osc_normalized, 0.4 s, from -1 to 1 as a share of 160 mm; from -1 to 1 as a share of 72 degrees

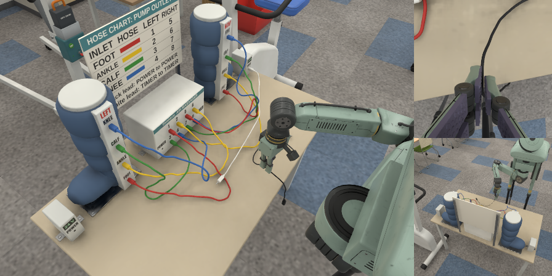R 481 -213 109, 0 -1 -100, -23 -97 1, 3. Base. Camera 323 381 913, 37 -54 -76, -81 -58 2

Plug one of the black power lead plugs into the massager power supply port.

[0.010, 0.348, -0.357, 0.008, 0.006, 0.006, 1.00, 0.000, 0.000, 0.000]
